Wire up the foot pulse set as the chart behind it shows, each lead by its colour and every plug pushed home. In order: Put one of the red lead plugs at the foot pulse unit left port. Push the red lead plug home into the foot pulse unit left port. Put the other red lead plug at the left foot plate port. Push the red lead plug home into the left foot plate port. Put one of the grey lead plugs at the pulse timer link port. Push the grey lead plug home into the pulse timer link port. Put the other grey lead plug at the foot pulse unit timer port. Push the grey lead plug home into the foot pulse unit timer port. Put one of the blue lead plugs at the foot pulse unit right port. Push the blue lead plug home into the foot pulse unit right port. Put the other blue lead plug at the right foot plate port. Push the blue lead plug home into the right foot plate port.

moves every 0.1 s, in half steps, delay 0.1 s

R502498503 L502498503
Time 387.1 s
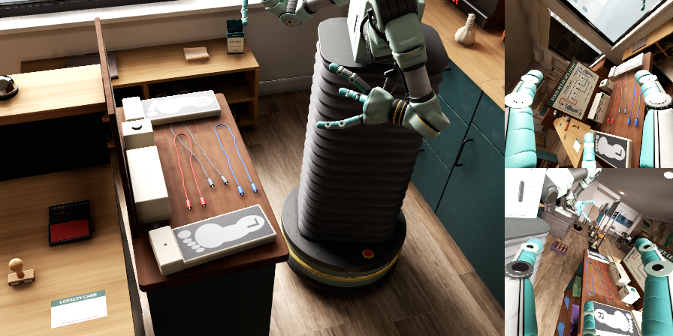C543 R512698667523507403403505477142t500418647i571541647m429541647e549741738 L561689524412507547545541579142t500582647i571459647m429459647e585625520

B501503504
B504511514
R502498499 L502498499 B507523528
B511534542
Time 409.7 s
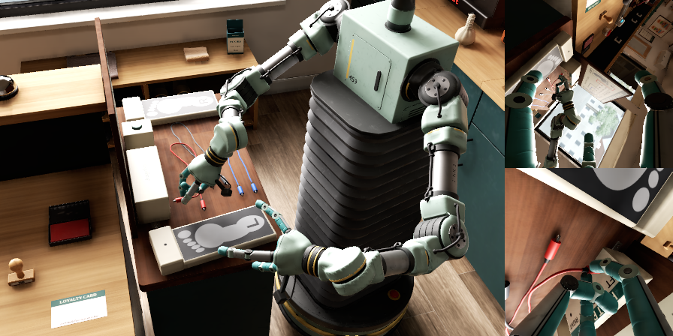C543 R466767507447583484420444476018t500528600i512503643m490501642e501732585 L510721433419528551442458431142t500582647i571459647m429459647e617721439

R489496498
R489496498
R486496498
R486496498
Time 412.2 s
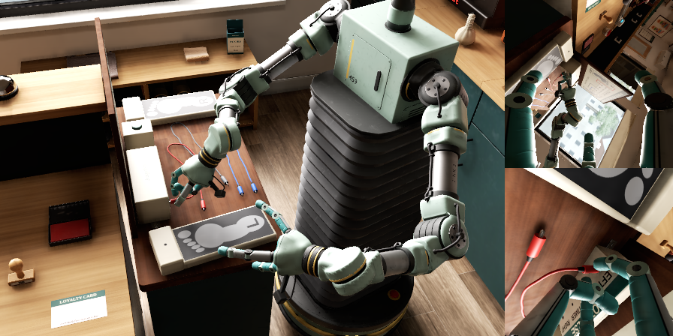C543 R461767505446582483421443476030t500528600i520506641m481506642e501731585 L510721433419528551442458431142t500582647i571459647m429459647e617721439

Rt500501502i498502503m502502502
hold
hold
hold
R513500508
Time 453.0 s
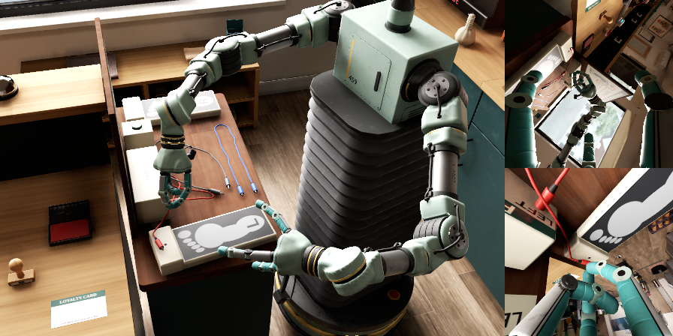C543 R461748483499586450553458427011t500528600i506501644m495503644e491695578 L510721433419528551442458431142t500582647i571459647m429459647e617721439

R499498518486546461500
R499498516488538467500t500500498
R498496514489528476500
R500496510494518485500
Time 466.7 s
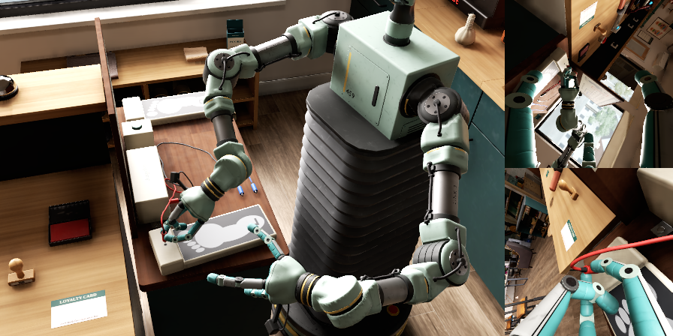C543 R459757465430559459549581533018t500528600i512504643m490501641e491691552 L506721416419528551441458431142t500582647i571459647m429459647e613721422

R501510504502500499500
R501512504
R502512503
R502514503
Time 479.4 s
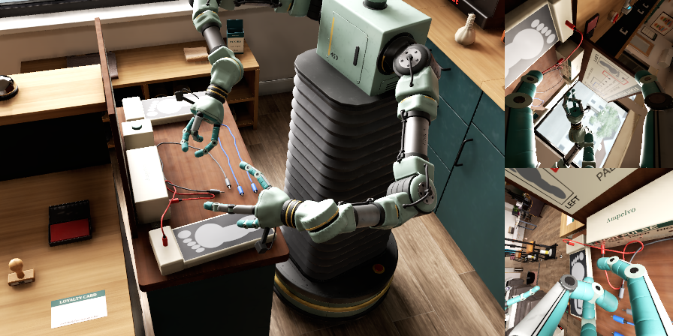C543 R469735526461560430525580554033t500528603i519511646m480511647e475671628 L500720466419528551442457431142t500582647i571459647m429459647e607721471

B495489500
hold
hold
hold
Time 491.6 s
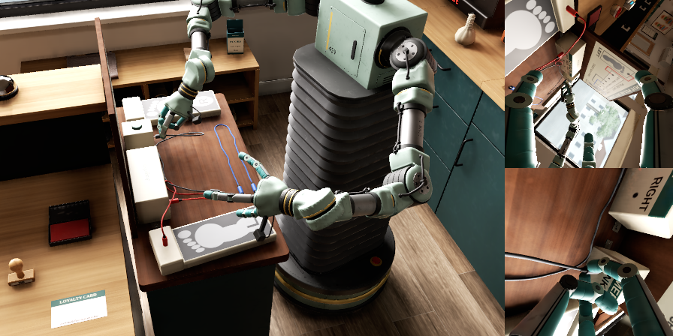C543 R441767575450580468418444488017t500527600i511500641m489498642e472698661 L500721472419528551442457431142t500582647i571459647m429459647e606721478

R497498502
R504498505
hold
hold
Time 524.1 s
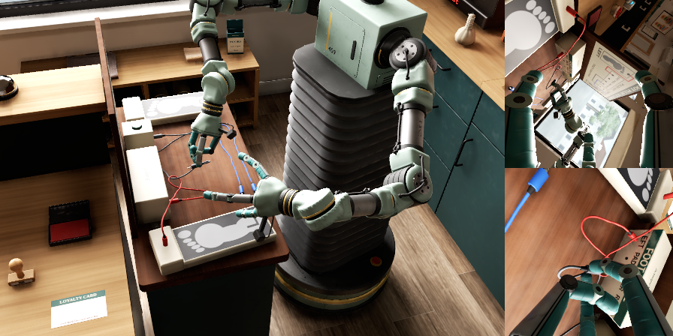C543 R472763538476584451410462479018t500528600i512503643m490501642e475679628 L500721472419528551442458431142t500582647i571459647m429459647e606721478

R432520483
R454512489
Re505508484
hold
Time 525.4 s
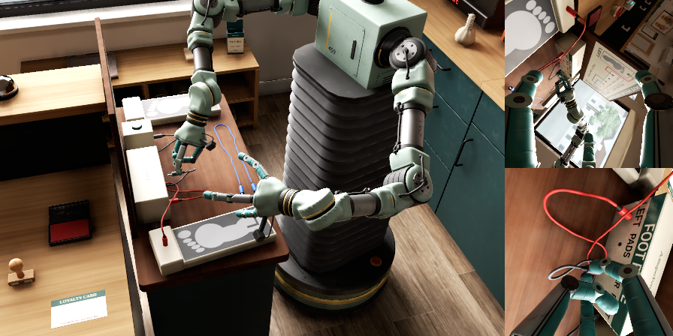C543 R459767534470583453408462491018t500528600i512503643m490501642e476684624 L500721472419528551442458431142t500582647i571459647m429459647e606721478

R488496497
R486496498
R486498498
R486498498
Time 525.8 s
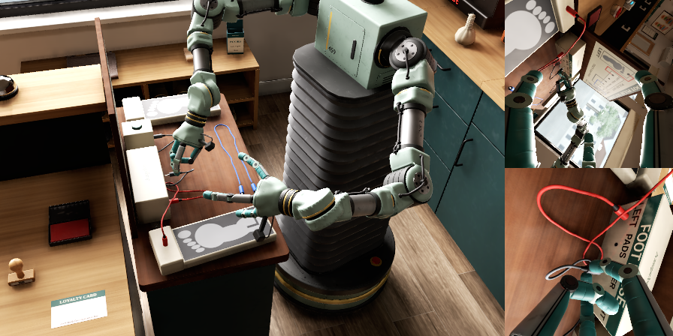C543 R457767533468582452409459490018t500528600i512503643m490501642e476685624 L500721472419528551442458431142t500582647i571459647m429459647e606721478

R484498499
R484496499
R484496499
R482496499
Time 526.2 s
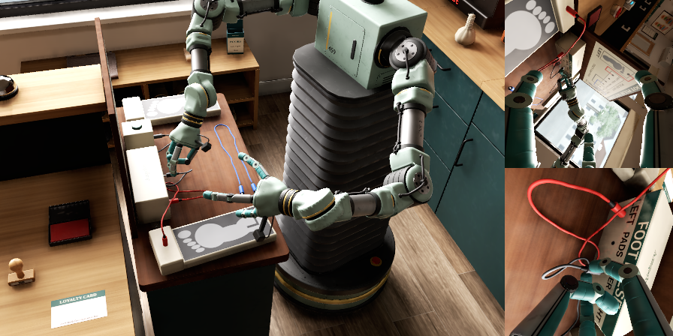C543 R455767532469582452409459490018t500528600i512502643m490501642e476685623 L500721472419528551442458431142t500582647i571459647m429459647e606721478

R482496499
R484498499
hold
R497498502
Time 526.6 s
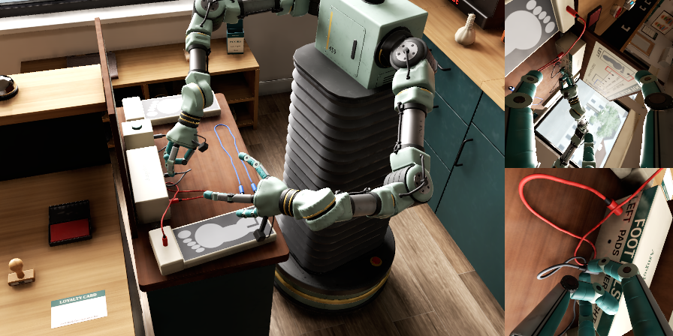C543 R453767531469582452409459490018t500528600i512500642m490498641e476685623 L500721472419528551442457431142t500582647i571459647m429459647e606721478

R502496506
R504496505
hold
hold
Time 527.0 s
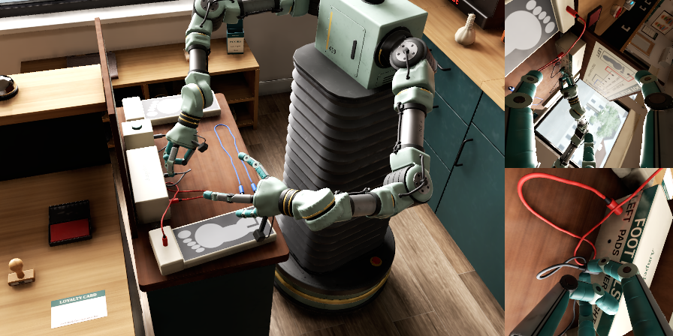C543 R453767532469582452409459490018t500528600i512500642m490499641e476685623 L500721472419528551442458431142t500582647i571459647m429459647e606721478

hold
hold
hold
Rt500499499i507504499m493504499
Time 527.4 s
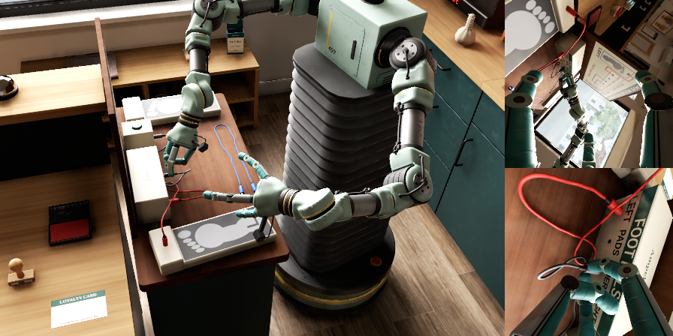C543 R453767532468582452409459490017t500528600i512500642m490499641e476685623 L500721472419528551442457431142t500582647i571459647m429459647e606721478

Rt500499500
Ri507504499m493504499
Rt500500501i509506501m491507502
Ri504506504m495507505
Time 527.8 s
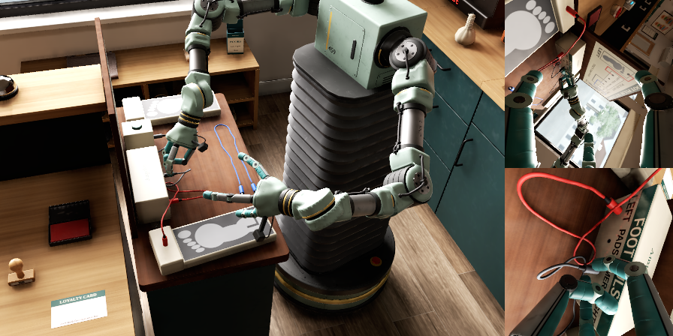C543 R453767532468582452409459490026t500527600i518504641m484503640e476685623 L500721472419528551442458431142t500582647i571459647m429459647e606721478

Rt500501502i499504504m500505504
Ri496502503m503502503
Rt500501502i497501502m502501502
hold
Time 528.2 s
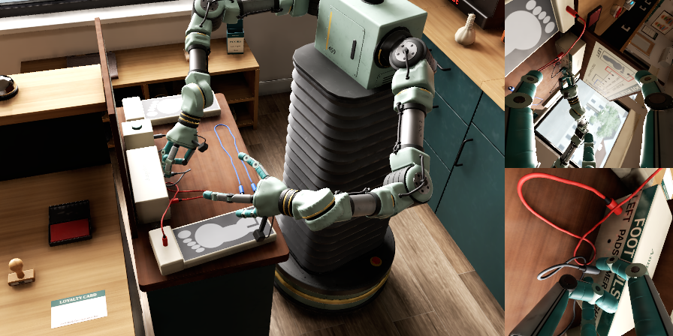C543 R453767532468582452409459490031t500528602i519510645m482509645e476685623 L500721472419528551442458431142t500582647i571459647m429459647e606721478

Rm500501501
Ri500500501
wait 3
R518502507497504510500
R532504509496508518500
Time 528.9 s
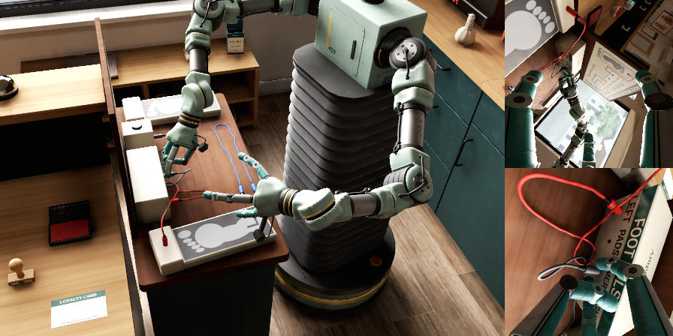C543 R453767532468582452409459490031t500529603i518510647m482510646e476685623 L500721472419528551442458431142t500582647i571459647m429459647e606721478

R540504510494510522500
R538500507493510520500e504520492
R526496505494508515500e503514490 Le490504503
Re504506489
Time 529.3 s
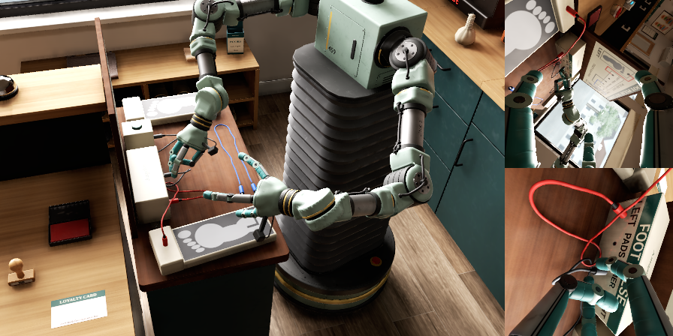C543 R458767533458577452414450496031t500529603i518510647m482510646e476687623 L500721472419528551442458431142t500582647i571459647m429459647e606721478

hold
R502498503
hold
hold
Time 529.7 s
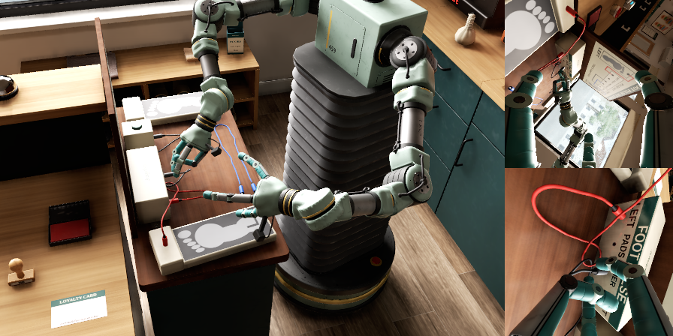C543 R459767533455575451415447498031t500529602i518510647m482510646e477688622 L500721472419528551442458431142t500582647i571459647m429459647e606720478

hold
hold
R501496502
hold
R500496500
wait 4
Ri492496500m507496501
Ri493496501
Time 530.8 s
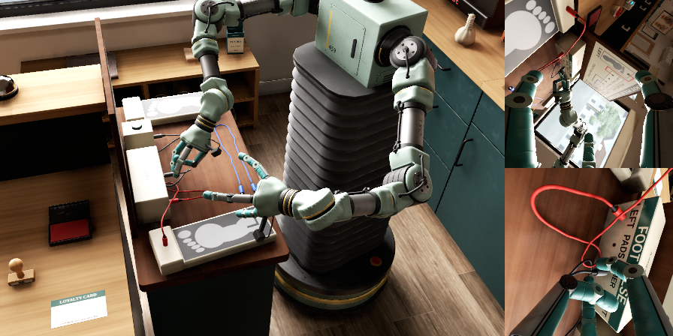C543 R459767532455575451415447498031t500529603i518510647m482510646e477688622 L500721472419528551442458431142t500582647i571459647m429459647e606720478

Ri492496500m507496500
Ri495497499m506497499
hold
hold
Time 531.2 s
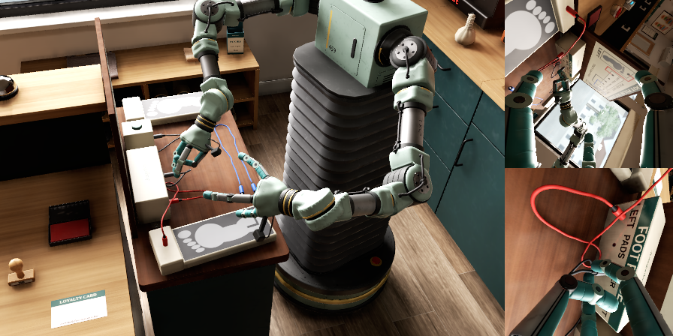C543 R459767532455575451415447498020t500529602i510506647m489506647e477688622 L500721472419528551442458431142t500582647i571459647m429459647e606720478

Ri497499499m503499499
Rt500500499i496498499m504498499
Ri494498498m506498498
Ri494498498m507497498
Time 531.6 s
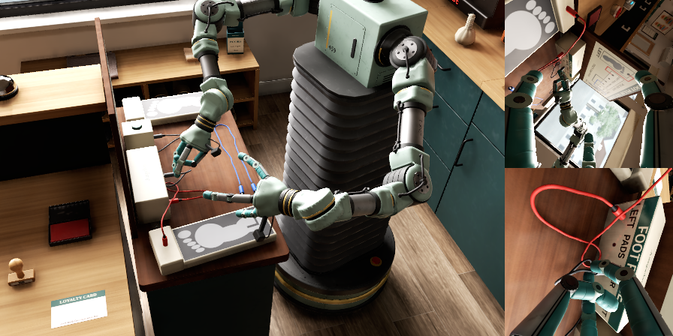C543 R459767532455575451415447498018t500529602i510505647m490505647e477688622 L500721472419528551442458431142t500582647i571459647m429459647e606720478

Ri493498497m507497497
Rt500500501i492498496m508498496
hold
hold
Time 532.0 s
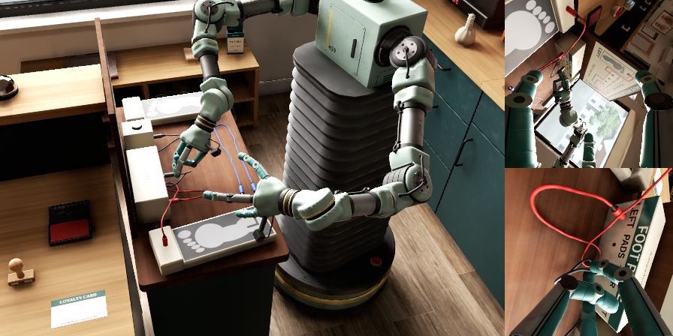C543 R459767532455575451415447498017t500529602i509505647m491505647e477688622 L500721472419528551442458431142t500582647i571459647m429459647e606720478

R502498506
R499498508
R496498508
R492498506
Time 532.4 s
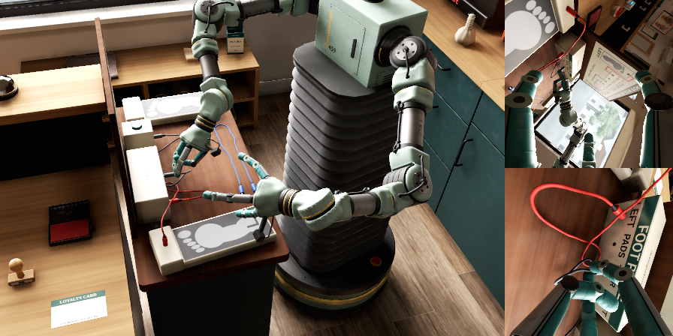C543 R459767533455575451415447498017t500529603i509504647m491504647e477688622 L500721472419528551442458431142t500582647i571459647m429459647e606720478

R488498504
R484496502
R483496500
R483496500i499505501m500505501
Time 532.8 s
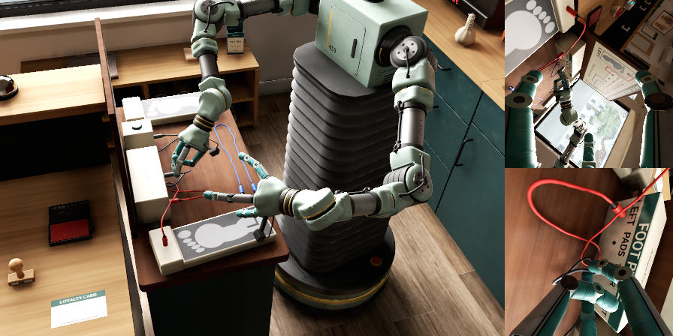C543 R458768533455575451415448497015t500529603i509501646m491502646e476688623 L500721472419528551442457431142t500582647i571459647m429459647e606720478

Ri499510502m501509501
Ri499514502m501513501
Rt500499498i499514502m503513501
Rt500499497i499514502m503513501
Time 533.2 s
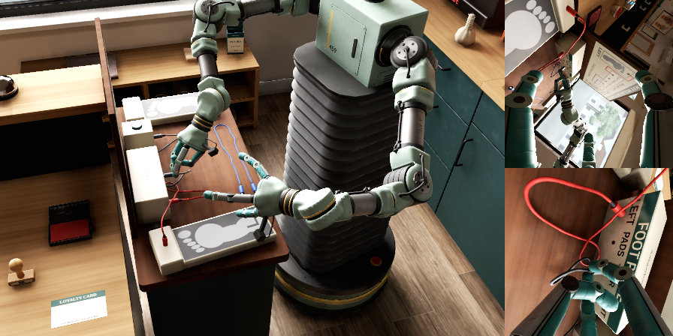C543 R457768533456575451415448497017t500529603i509504646m490505646e476688623 L500721472419528551442457431142t500582647i571459647m429459647e606720478

R487496502i498513502m504511501
hold
hold
R481496502
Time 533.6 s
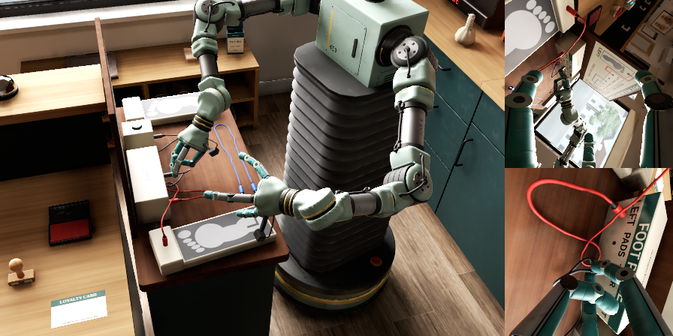C543 R458768533456575451414448497018t500528600i510506647m491507647e477688623 L500720472419528551442457431142t500582647i571459647m429459647e606720478

R478496501
hold
R477494502
R481496502
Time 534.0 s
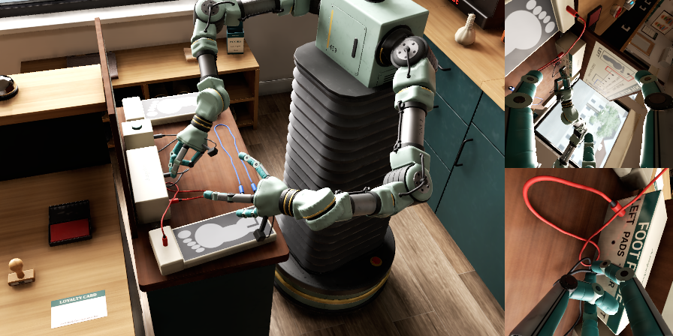C543 R457768532456575451415448497019t500528600i510507648m491508647e476688623 L500721472419528551442457431142t500582647i571459647m429459647e605720478

hold
hold
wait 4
Rt500500501i507504499m493504499
Rt500500502
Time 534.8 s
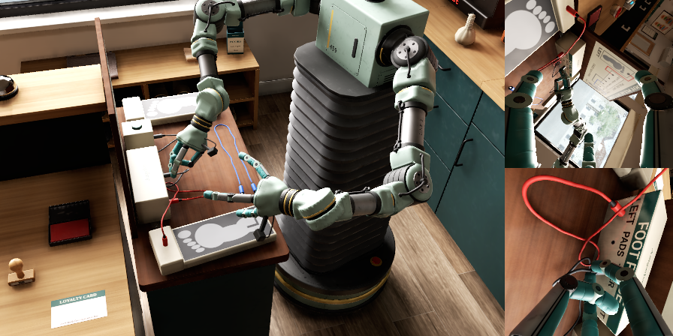C543 R457768532456575451414448497019t500528600i510507648m492508647e477688623 L500720472419528551442457431142t500582647i571459647m429459647e605720478

Rt500501502i506505499
Ri506511501m492505500
Rt500500498i507512501m495503501
Ri506509502m497502501
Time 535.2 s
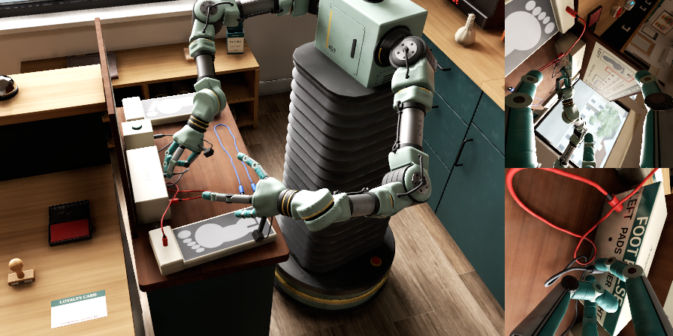C543 R454768532455575451415448497030t500528602i518511646m484512646e476688623 L499721471419528551442458431142t500582647i571459647m429459647e605720478

Ri501499501m499500501
Ri498494500m500499500
Ri497493499m500498500
Rt500500501
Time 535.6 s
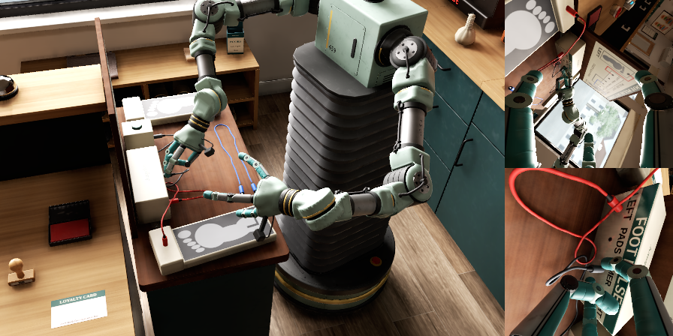C543 R454767532455575451415447498036t500528600i522515648m481513647e476688623 L500721472419528551442457431142t500582647i571459647m429459647e606720478

Rt500500502i499498499m500499500
hold
Rt500500502
hold
R504496505
R512484509500496503500
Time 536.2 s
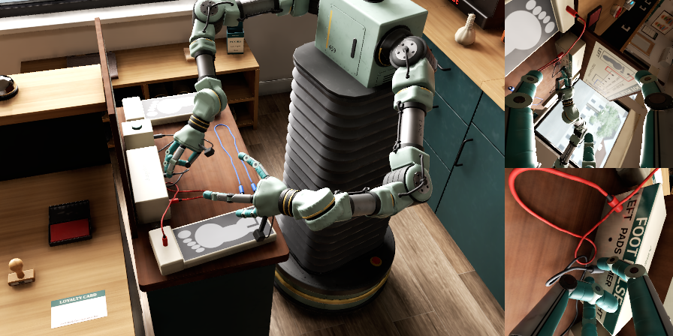C543 R454768532455575451415447498033t500528602i520511647m481512647e476688623 L500721472419528551442457431142t500582647i571459647m429459647e606720478

R526468515500492503500
R549456519502480506500
R568452521506466511500e492456523 Le491500502
R587456520508452514500e494452519
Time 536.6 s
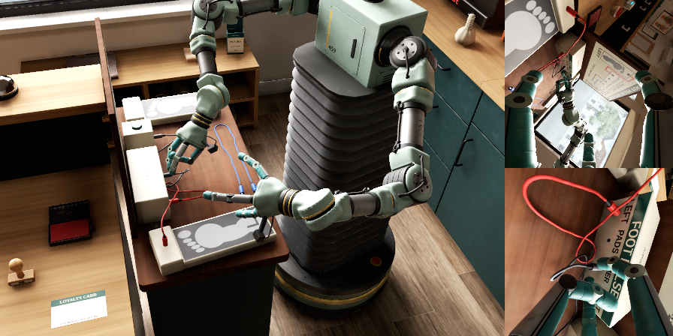C543 R457764534456574450416446494033t500528603i520511647m481512647e476686625 L500721472419528551442458431142t500582647i571459647m429459647e606720478

R593460518509444516500
R597468513509440516500
R597474510510436517500
R594480505510436517500
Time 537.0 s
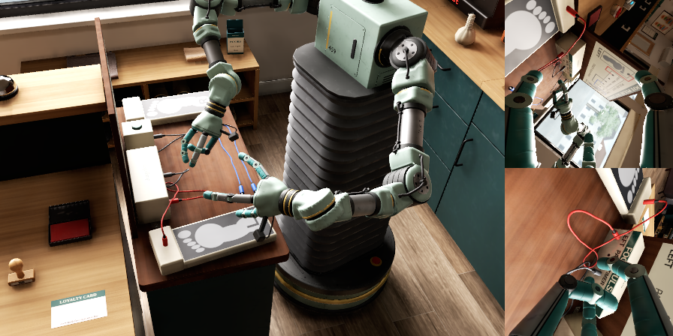C543 R471758536465573442425441470033t500528602i520511647m481512647e475679628 L500721472419528551442457431142t500582647i571459647m429459647e606721478

R590484503510434517500e508458487
R584488500510434517500
R579490496510432517500
R572496493510432517500
